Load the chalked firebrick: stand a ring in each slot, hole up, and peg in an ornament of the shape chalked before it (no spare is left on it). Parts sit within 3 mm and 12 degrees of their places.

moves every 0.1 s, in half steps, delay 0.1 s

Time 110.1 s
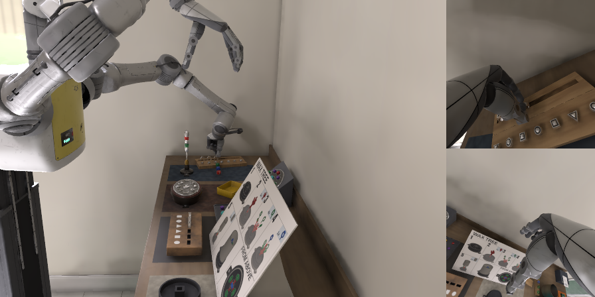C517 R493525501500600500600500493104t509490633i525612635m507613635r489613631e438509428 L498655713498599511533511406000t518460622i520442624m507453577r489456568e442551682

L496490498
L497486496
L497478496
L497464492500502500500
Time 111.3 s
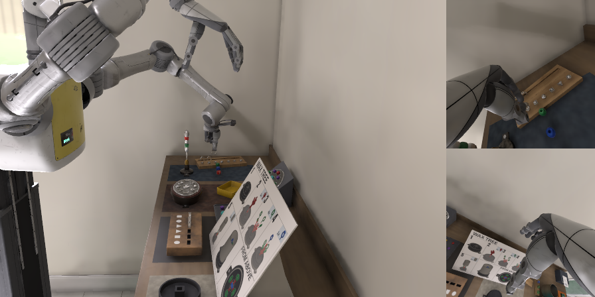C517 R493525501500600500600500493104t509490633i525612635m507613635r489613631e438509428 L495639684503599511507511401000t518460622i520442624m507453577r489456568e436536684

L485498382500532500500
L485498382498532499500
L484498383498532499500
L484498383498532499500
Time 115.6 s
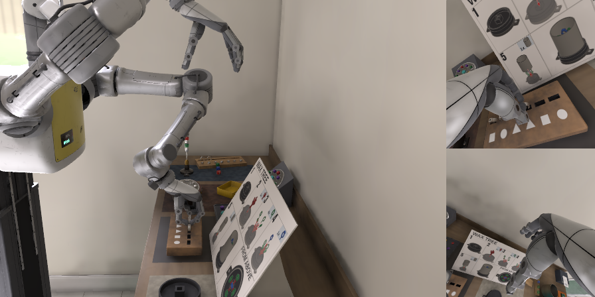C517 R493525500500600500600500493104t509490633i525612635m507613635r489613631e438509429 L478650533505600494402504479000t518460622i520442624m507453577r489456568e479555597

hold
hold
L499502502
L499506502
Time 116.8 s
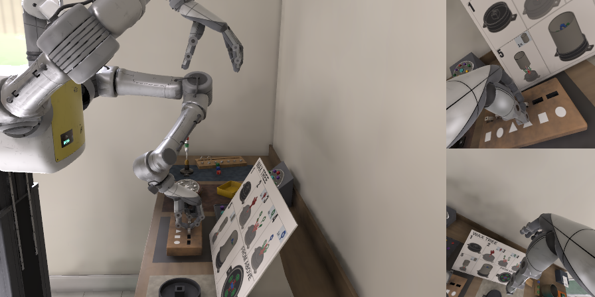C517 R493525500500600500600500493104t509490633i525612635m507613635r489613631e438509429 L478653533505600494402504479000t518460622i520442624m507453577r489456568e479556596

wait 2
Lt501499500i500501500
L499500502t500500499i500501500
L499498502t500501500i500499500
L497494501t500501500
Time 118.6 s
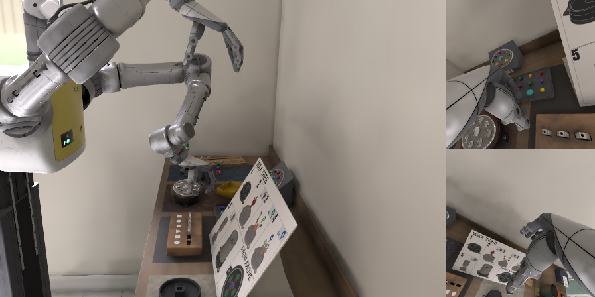C517 R493525500500600500600500493104t509490633i525612635m507613635r489613631e437509429 L488639572508600498416506445010t517468622i518431624m507453580r489456571e476543631

L516500617503468499500
L516500617504468500500
L516498617504466502500
L514498616502466501500e461486570
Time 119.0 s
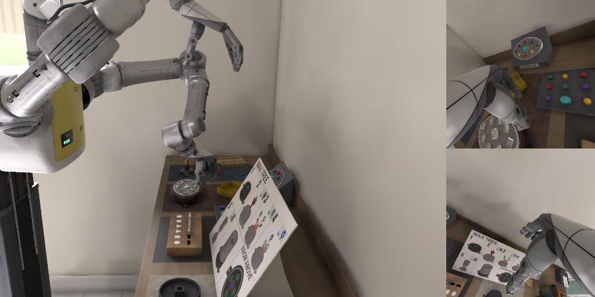C517 R493525500500600500600500493104t509490633i525612635m507613635r489613631e437509429 L492639596508600501431506428010t517468622i518431624m507453580r489456571e469541648

L510498616503468499500
L509498617503468499500
L507498616503468499500
L505498615503466499500
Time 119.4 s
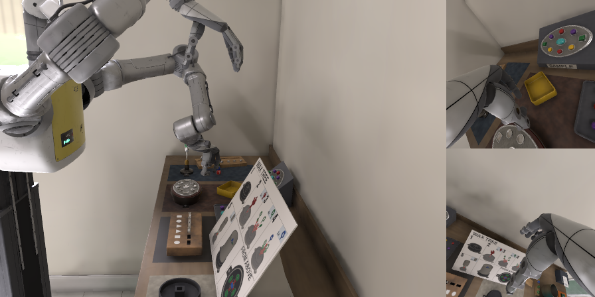C517 R493525500500600500600500493104t509490633i525612635m507613635r489613631e437509428 L494639620507600504450507414010t517468622i518431624m507453580r489456571e459538663

L503498616504466500500
L501498615504468502500
L501498615502468501500
L498498616503468499500e457494539
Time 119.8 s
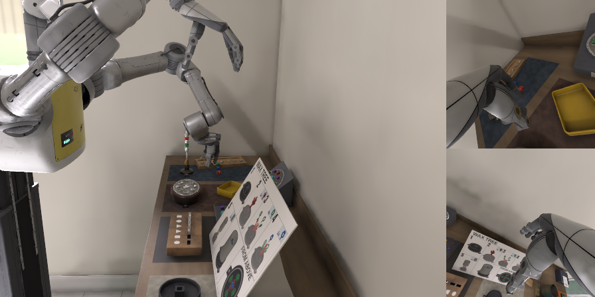C517 R493525501500600500600500493104t509490633i525612635m507613635r489613631e438509429 L495639644505600507471508405010t517468622i518431624m507453580r489456571e448537675

L495498617503468499500e460494533
L495498614502468501500
L492498615502468501500
L492498615504468502500
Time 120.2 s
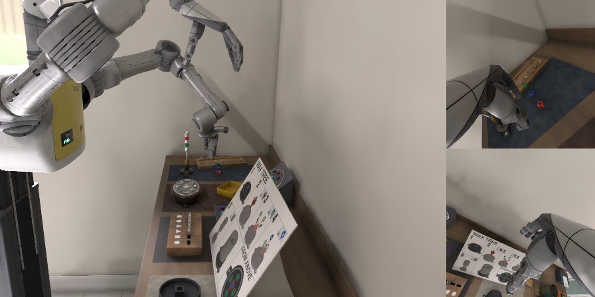C517 R493525501500600500600500493104t509490633i525612635m507613635r489613631e438509428 L494639668503600508494508401010t517468622i518431624m507453580r489456571e439536682

L490498614504468502500
L488500613502468501500
L487506612503468499500
L485514607503470499500
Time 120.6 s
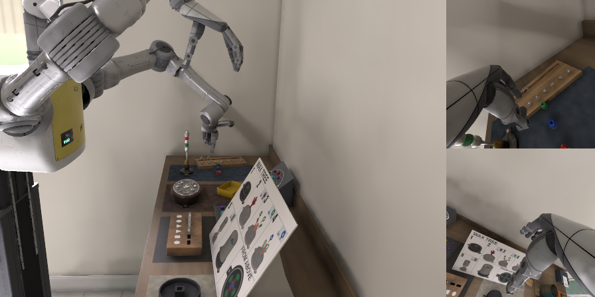C517 R493525501500600500600500493104t509490633i525612635m507613635r489613631e438509429 L492640693500600510517510402010t517468622i518431624m507453580r489456571e433538686

L486528592502476501500
L489538569502482501500e516530495
L492540537503490499500e526528489
L495534513503496499500e521526490
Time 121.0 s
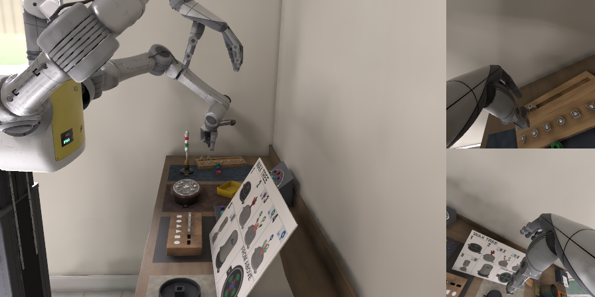C517 R493524501500600500600500493104t509490633i525612635m507613635r489613631e437509428 L490646710497599510532511406010t517468622i518431624m507453580r489456571e435543686

L497520501e515518492
Le506510497
hold
hold
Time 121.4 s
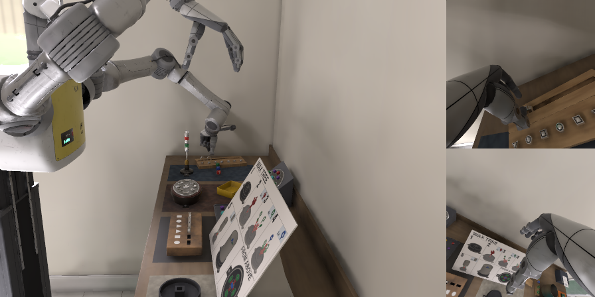C517 R493525501500600500600500493104t509490633i525612635m507613635r489613631e437509428 L490650711498599511533511406010t517468622i518431624m507453580r489456571e435545686

hold
hold
L498496495
hold
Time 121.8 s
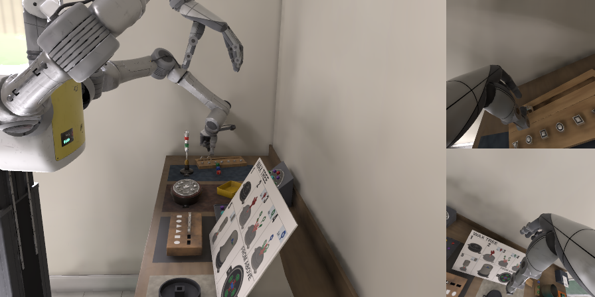C517 R493525501500600500600500493104t509490633i525612635m507613635r489613631e438509428 L490650711498599511533511406010t517468622i518431624m507453580r489456571e435545686

L498496495
hold
hold
hold
L498504499
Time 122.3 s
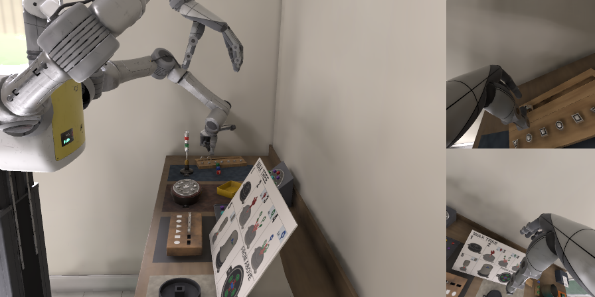C517 R493525501500600500600500493104t509490633i525612635m507613635r489613631e438509428 L490650711498599511533511406010t517468622i518431624m507453580r489456571e436545686

L498512499498498499500
L496518498
L496516498
L498512499
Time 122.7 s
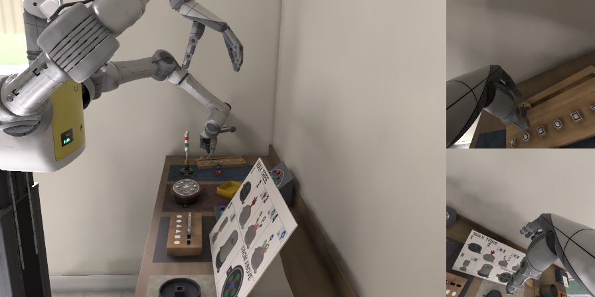C517 R493525501500600500600500493104t509490633i525612635m507613635r489613631e438509428 L490654711498599510534510406010t517468622i518431624m507453580r489456571e437547685

L498506499
hold
hold
hold
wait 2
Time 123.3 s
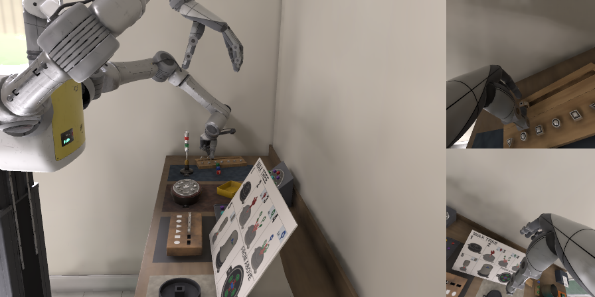C517 R493525501500600500600500493104t509490633i525612635m507613635r489613631e438509428 L490655711498599510534510406010t517468622i518431624m507453580r489456571e437548685

L496498498
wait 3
L498496499t500498500i500503500
Lt500496500i500505500
hold
Lt501496500i501505500
Lt501496500i501505500
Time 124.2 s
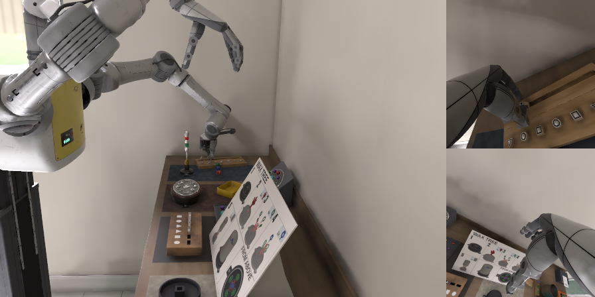C517 R493525501500600500600500493104t509490633i525612635m507613635r489613631e438509428 L490655711498599510534510406003t517464622i519436624m507453580r489456571e437548685

Lt501496500i501505500
Lt500496501i500505500
Lt500496501i500505500
Lt501496500i501505500
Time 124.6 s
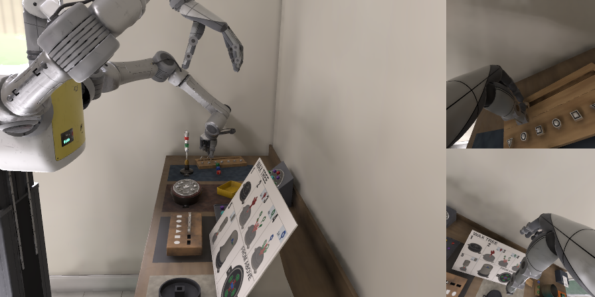C517 R493525501500600500600500493104t509490633i525612635m507613635r489613631e438509428 L490655711498599510534510406000t518459623i519441624m507453580r489456571e437548685

Lt500498499i500502499
Li500502498m500500498r500500499
Lm500500497r500500498
Lr500500497
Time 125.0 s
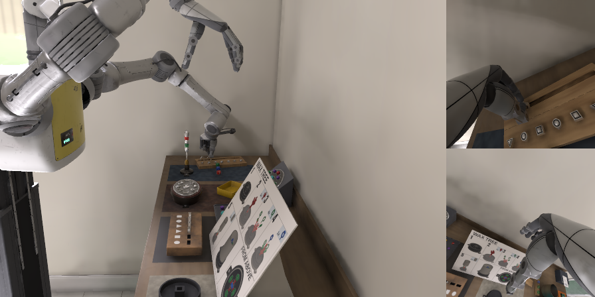C517 R493525501500600500600500493104t509490633i525612635m507613635r489613631e438509428 L490655711498599510534510406000t518459622i519441624m507453578r489456569e437548685

Lm500500498
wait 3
L498496499
hold
L498494499
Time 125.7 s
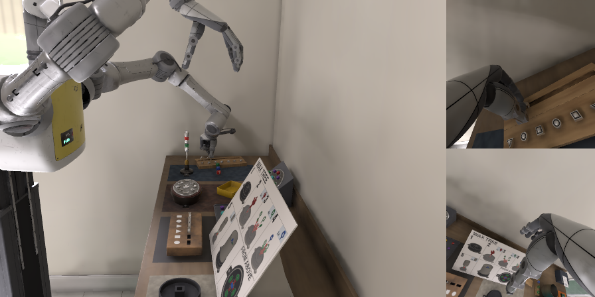C517 R493525501500600500600500493104t509490633i525612635m507613635r489613631e438509428 L490655711498599510534510406000t518459622i519441624m507453576r489456568e437548685

L496492498
L497488496
L497482496
L500472496
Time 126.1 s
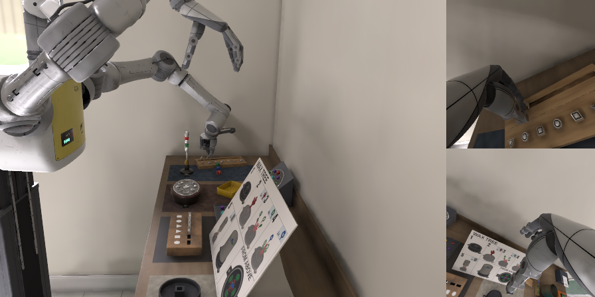C517 R493525501500600500600500493104t509490633i525612635m507613635r489613631e438509428 L490653711498599510534510406000t518459622i519441624m507453576r489456568e436547686

L500458491500502500500
L501448476500506500500
L502446456502512501500
L506452431501518498500
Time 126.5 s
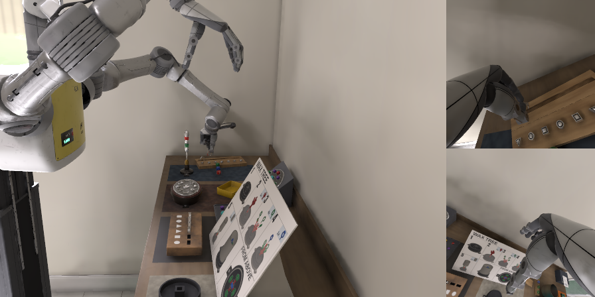C517 R493525501500600500600500493104t509490633i525612635m507613635r489613631e437509428 L490645708498599510531510406000t518459622i519441624m507453576r489456568e433541687

L510464408501524498500
L510476395500528500500e523482482
L509488387500530500500
L508494385500530500500
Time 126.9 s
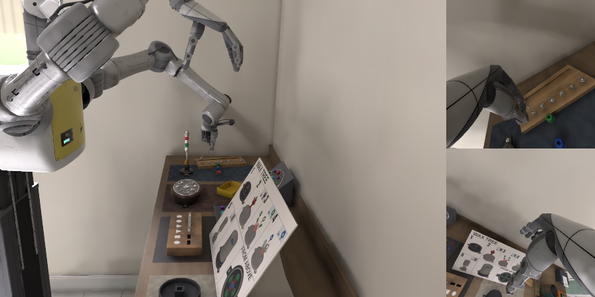C517 R493525501500600500600500493104t509490633i525612635m507613635r489613631e438509428 L492639689501599511514511402000t518459622i519441624m507453576r489456568e436536684

L506498384498530499500
L505498386498530499500
L504498385499530497500
L502498384501532498500e551502459
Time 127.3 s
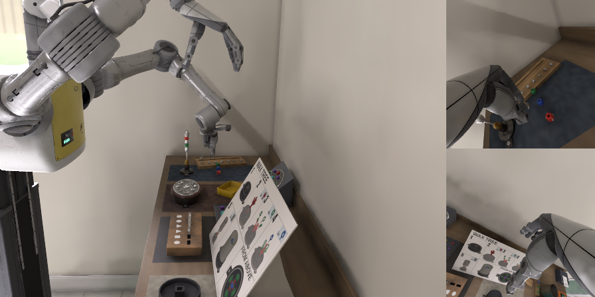C517 R493525501500600500600500493104t509490633i525612635m507613635r489613631e438509429 L494639666504599510493511401000t518459622i519441624m507453576r489456568e443537679

L500498383498532499500e554502452
L499498385498530499500
L496498385498530499500
L495498385498532499500
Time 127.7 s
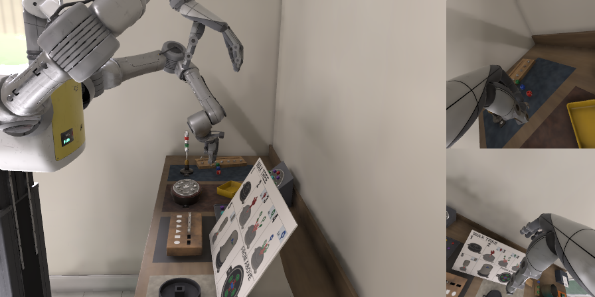C517 R493525501500600500600500493104t509490633i525612635m507613635r489613631e438509428 L495639642507599509471511405000t518459622i519441624m507453576r489456568e454538669

L494498386498532499500
L494500386498530499500
L492498385498530499500
L489498386498532499500
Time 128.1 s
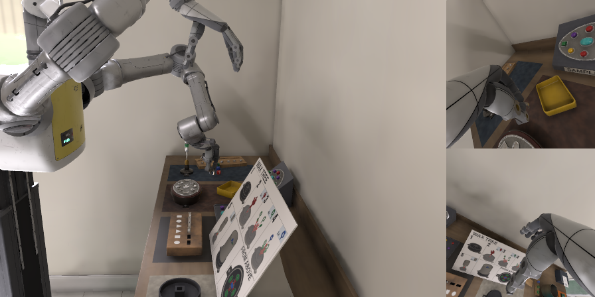C517 R493525501500600500600500493104t509490633i525612635m507613635r489613631e438509428 L494639618510599507451511413000t518459622i519441624m507453576r489456568e464540657

L487498387498532499500e545506422
L487498387498530499500
L485498386498530499500
L484500388498530499500
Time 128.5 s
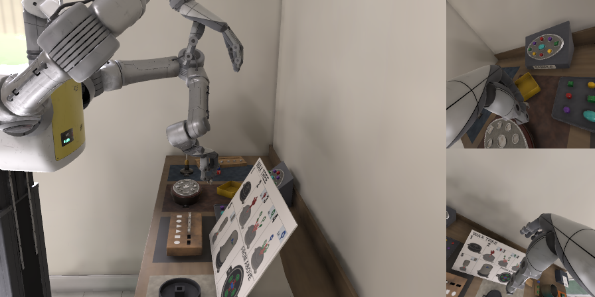C517 R493525500500600500600500493104t509490633i525612635m507613635r489613631e438509428 L492639595511599504433511426000t518459622i519441624m507453576r489456568e473542640

L482498387498532499500
L481498389498532499500
L479498390496532498500
L479500390496530498500
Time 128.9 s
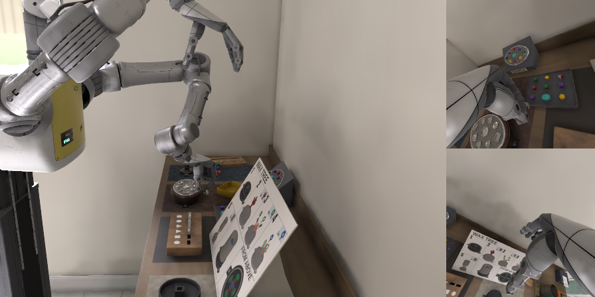C517 R493525500500600500600500493104t509490633i525612635m507613635r489613631e438509428 L489639571512599501419511443000t518459622i519441624m507453576r489456568e478544622

L476498390496530498500
L474498390498532499500
L475500392498532499500
L475504397497530501500
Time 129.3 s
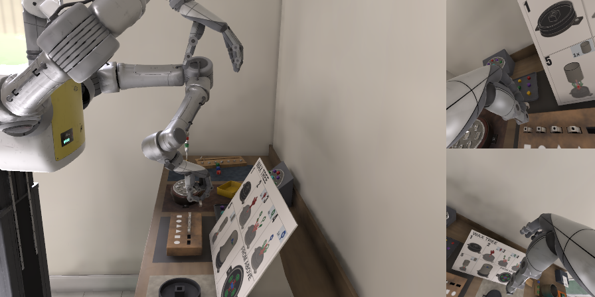C517 R493525500500600500600500493104t509490633i525612635m507613635r489613631e438509428 L484639548513599497408511462000t518459622i519441624m507453576r489456568e480546604

L475508406496526500500
L478514421496522500500
L480522438498518499500
L485526459498514499500
